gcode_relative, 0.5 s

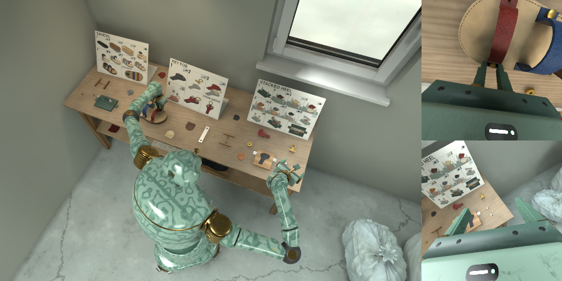R 565 -302 328, 82 0 -58, 1 -100 1, 99. L 448 643 39, -2 0 -100, -28 96 0, 22. Base. Camera -97 -389 1589, 34 34 -88, 70 -72 -1

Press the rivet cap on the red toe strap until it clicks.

T2 G91 G1 X0.0 Y0.5 Z3.3 A0.0 B0.0 C0.0 S0.0
